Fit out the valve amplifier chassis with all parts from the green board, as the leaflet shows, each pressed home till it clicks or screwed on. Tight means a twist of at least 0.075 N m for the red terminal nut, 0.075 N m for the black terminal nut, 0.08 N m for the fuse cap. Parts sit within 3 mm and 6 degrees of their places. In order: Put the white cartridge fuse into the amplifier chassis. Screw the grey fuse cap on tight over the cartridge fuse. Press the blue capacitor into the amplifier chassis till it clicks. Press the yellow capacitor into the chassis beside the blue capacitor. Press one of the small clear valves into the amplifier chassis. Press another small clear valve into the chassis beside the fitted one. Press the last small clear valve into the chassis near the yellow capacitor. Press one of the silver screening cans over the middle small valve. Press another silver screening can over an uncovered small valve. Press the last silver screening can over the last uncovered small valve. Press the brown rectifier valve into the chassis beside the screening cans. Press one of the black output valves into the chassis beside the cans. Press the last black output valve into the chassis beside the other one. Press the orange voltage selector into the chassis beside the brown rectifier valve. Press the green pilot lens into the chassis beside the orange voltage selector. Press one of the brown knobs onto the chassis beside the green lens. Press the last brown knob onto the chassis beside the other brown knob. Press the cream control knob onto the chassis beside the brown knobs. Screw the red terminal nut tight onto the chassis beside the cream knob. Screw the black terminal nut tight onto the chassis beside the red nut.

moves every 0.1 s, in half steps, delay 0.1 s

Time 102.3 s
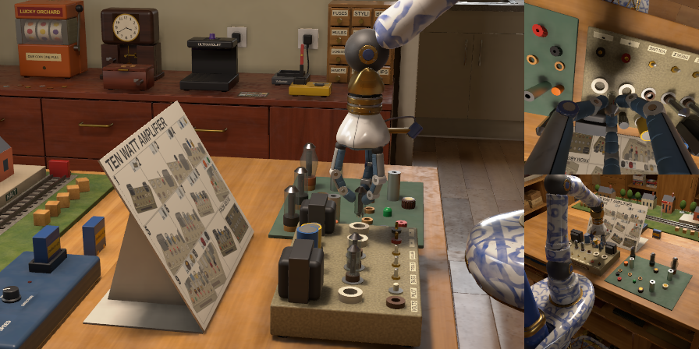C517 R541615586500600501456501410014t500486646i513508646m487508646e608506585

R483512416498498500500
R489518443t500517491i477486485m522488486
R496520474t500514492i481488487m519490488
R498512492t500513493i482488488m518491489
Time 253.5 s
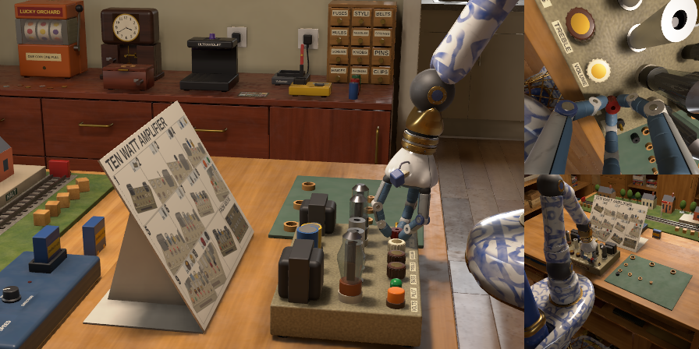C517 R559630585483599500464494593015t500485645i515508647m488507646e619503587

R498498499480608501500
R496498499480608501500t500505498i490495494m510495495
R496500499481608498500t500502499i496499498m503498498
R498500499482600500500t500500499i500501500m499500500
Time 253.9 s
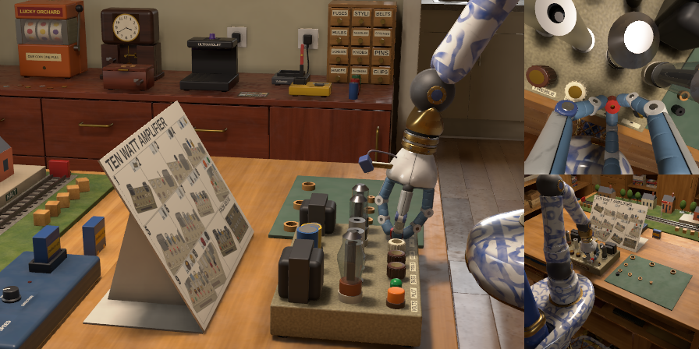C517 R559630585483599499543508590015t500484646i515508647m488508646e619503587

R498498500488564501500t500499499i501501500m499500500
R500496500496524501500t500498500i501501500m498500500
R500494500500500500500t500498500i502501500m498501500
R502490500502490500500t500497500i503502500m497501500
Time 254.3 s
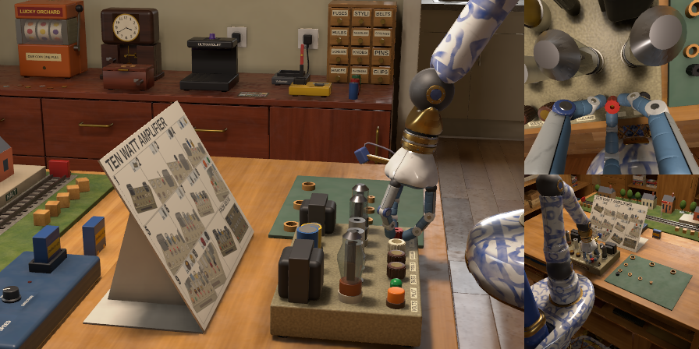C517 R558629585483598499574513566020t500482645i517509647m486509646e620503587

R502486501504478501500t500498500m497502500
R502488501506464501500t500498501m497502500
R502492500512434499500
R500494500516408500500t500499501
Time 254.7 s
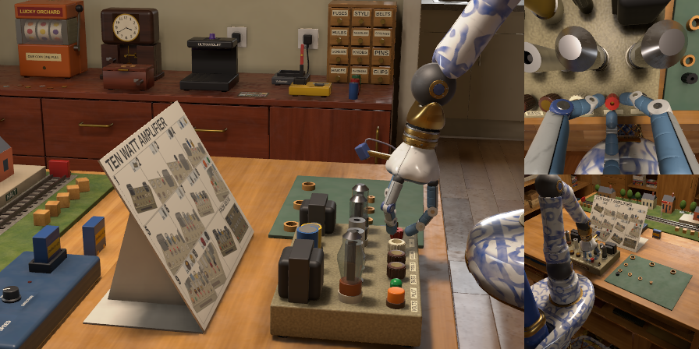C517 R559627585483598499558511581026t500480646i519511647m482510646e622502588

R500496500519394502500
R500498500519392502500t500499500m499500500
R500498500521392501500
R500498500521394501500
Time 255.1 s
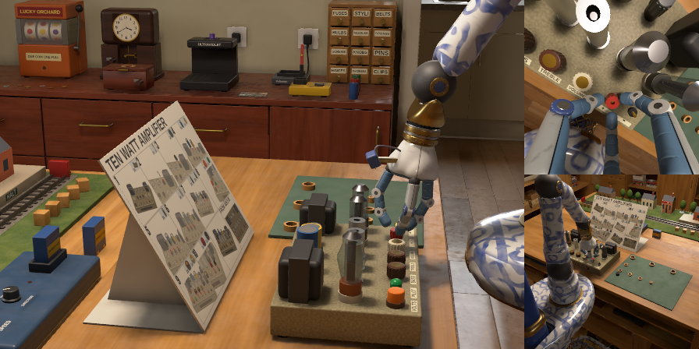C517 R559626585482598499483497598028t500479646i520511647m481511646e623502589

R500500500518392500500
R500500500518392500500
R500500500519392502500
R500500500521392501500
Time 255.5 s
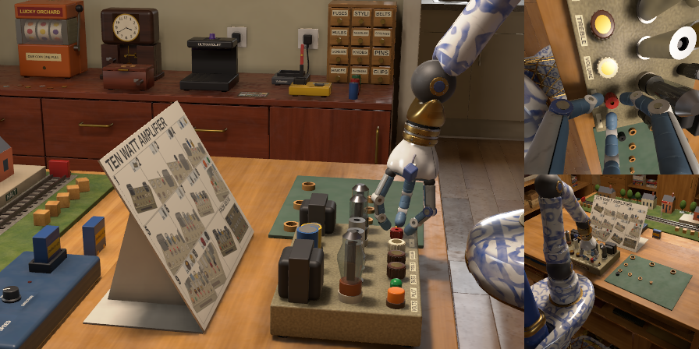C517 R559626585483598499423487562028t500478646i520511647m481511646e623502589

R500500500520392499500
R500500500520392499500
R500500500519394502500
R500500500519392502500
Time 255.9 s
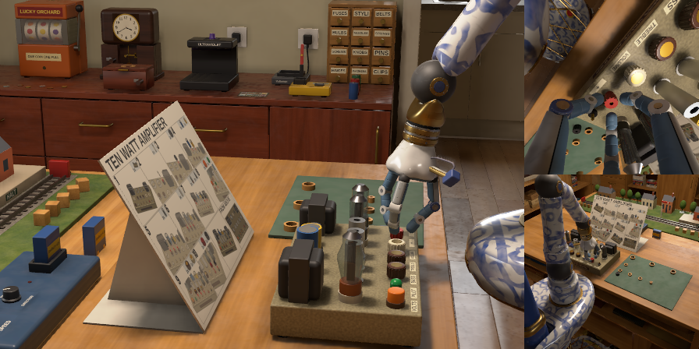C517 R559626585483598500405483474028t500478646i520511647m481511646e623502589

R500498500518394500500
R500498502520392499500
R500500500521392501500
R500500500519392502500
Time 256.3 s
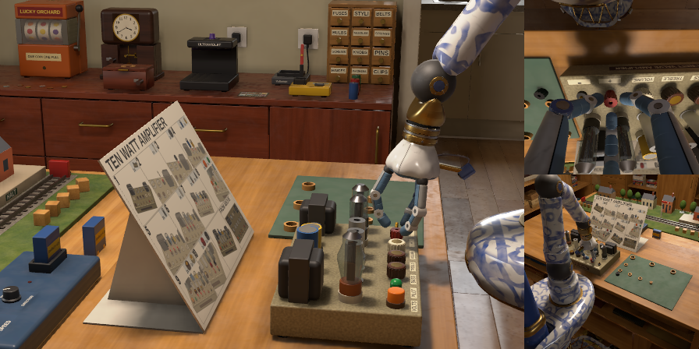C517 R559626585483599499454492412028t500478646i520511647m481511646e623502589

R500500500519392502500
R500500500521392501500
R500502500521392501500
R500502500521392501500t500498500i501501500m498501500
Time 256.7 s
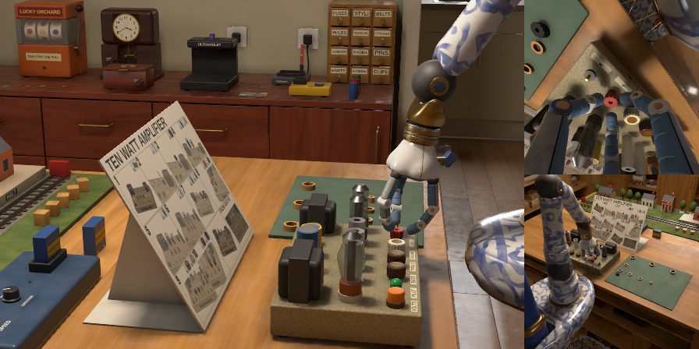C517 R559626585483598500533505406028t500478646i520511647m481511646e623502589

R498502500519392502500
R498504500518398500500
R498508500515422501500
R498512500508450500500t500503500i497498500m502499500
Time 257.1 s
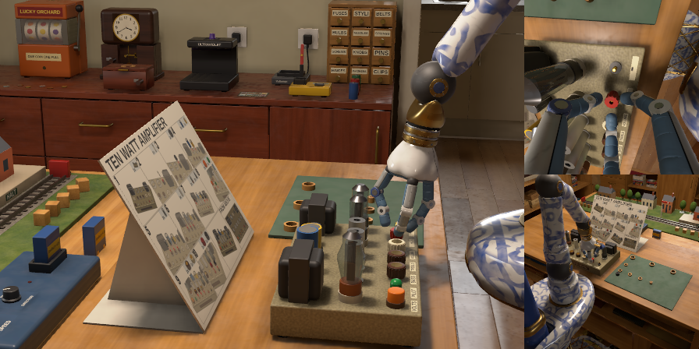C517 R559627585483599500589515457031t500476646i520512647m479512646e621503588

R498514500506466501500t500505500i495497500m504498500
R498512500506474501500e487502489
R500506500502484501500t500505500i495497499m504498500
Rt500505500i495497499m504498500
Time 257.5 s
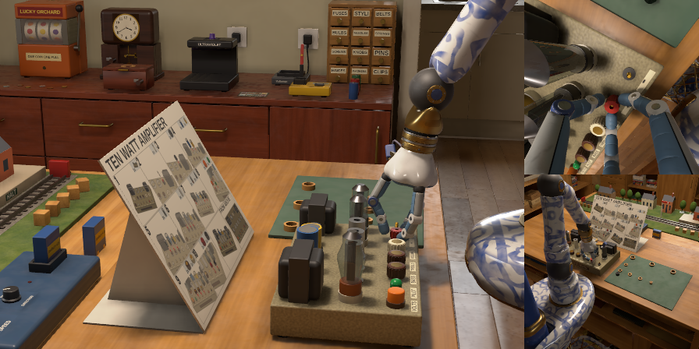C517 R558629585483599500596517479024t500480646i517510647m482510646e619503587

R500500502500500500500t500505500i499500499m504498500
R500500500t500499500m504498501
Rm504498500
R500500500498508500500t500503499i499499500m501499500
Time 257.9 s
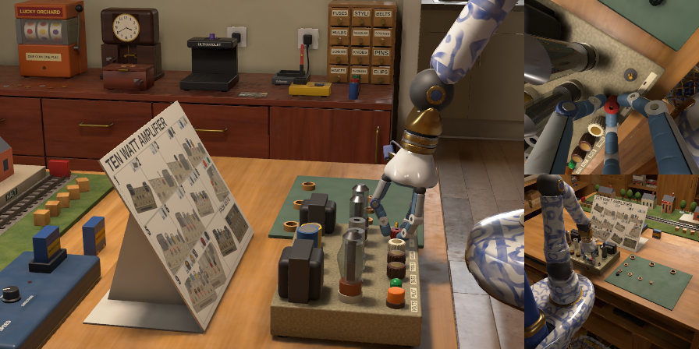C517 R558630585483598499597517482019t500482647i516509647m486508647e619503587

R500500500492546500500t500508497i493496497m505497496
R500500500485586499500t500510496i490494495m509495494
R500500500481604498500t500510496i488494494m510493494
R500498500479608499500t500511495i487494493m511492493
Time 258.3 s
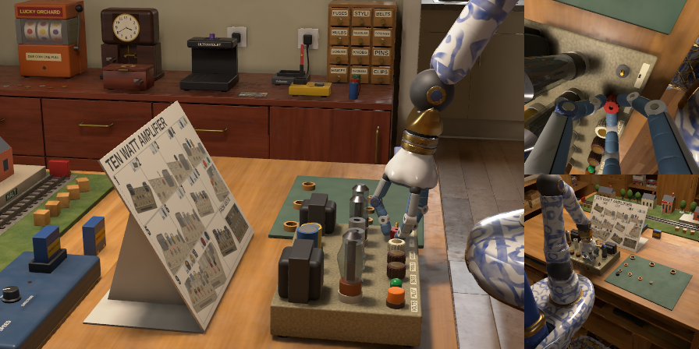C517 R558630585483598500580514442016t500484647i516508646m488508646e619503587

R500498500481608498500t500512495i485494493m512491493
R500500500481608498500t500513494i484493492m514490491
R501498498480608501500i483493492m515490491
R501498498480608501500
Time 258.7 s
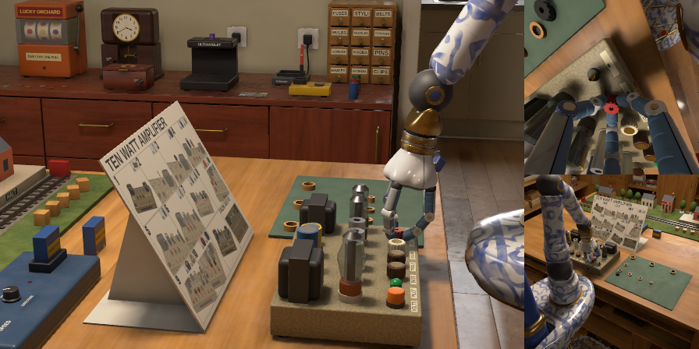C517 R558630585483599500512502401015t500485646i515508646m488508646e619503586

R500500498479608499500m515490490
R500500498479610499500
R500498498479610499500
R500498498480608501500
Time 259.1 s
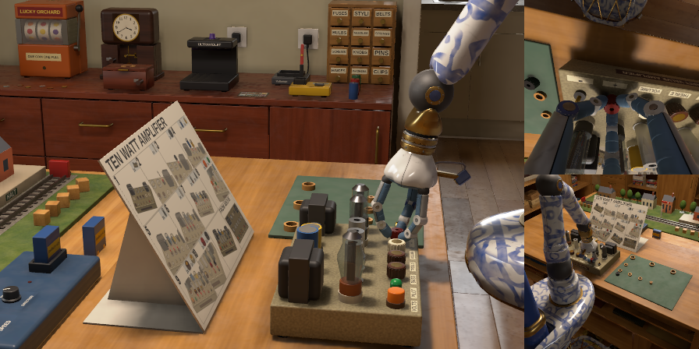C517 R558630586483599500436489424015t500485646i514508646m487508647e618503586

R499500496480608501500e502500489
R499500496480608501500i483493490m516489489
R499498496480608501500
R498498499480608501500m515489491
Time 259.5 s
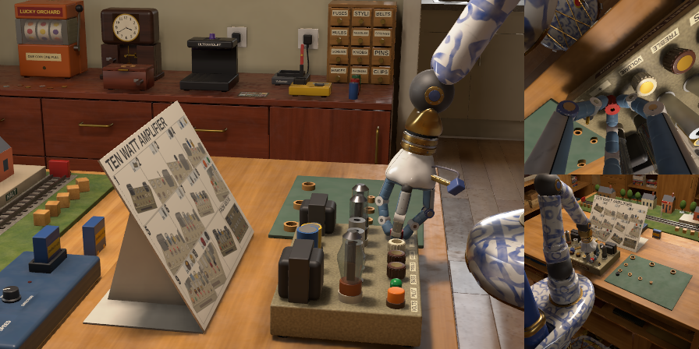C517 R559630585483599500402483497015t500486646i514508646m487508647e619503584

R498500499480606501500
R498500499480606501500
R498500499480608501500
R498500499480610501500
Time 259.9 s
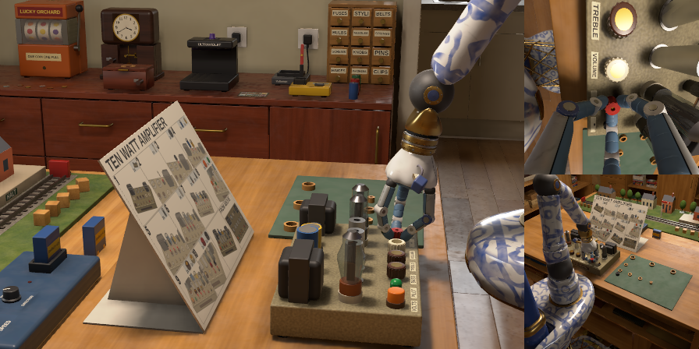C517 R558630585483599500431488571014t500486646i513509646m487508646e618503582

R500500500480608501500e503502485
R500500500480606501500
R500500498482606500500i483494490m515491491
R500500500482608500500t500509496i487495493m511493494
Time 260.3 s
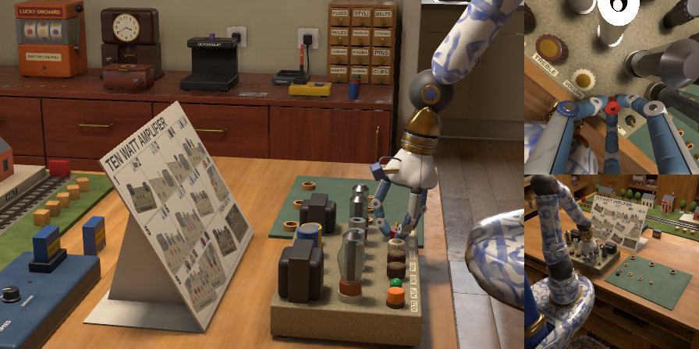C517 R558630585483599499504501600015t500486646i514508646m487508646e619504579

R500500500482610500500t500503499i495498498m504497499
R500500500482602500500t500500499i500501500m499500501
R500500498488564501500t500499499i501501500m498500500
R500498500t500499499i501501500m498500500
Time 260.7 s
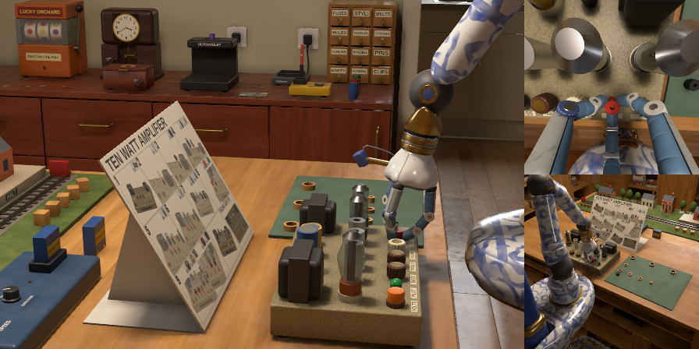C517 R558630585483598500571513569018t500484647i516509647m487509647e619504575

R502494500500498500500t500498500i501501500m498501500
R502490500502490500500t500496500i503502499m496502500
R502488500504478499500t500496500
R502488501506464501500m497501500
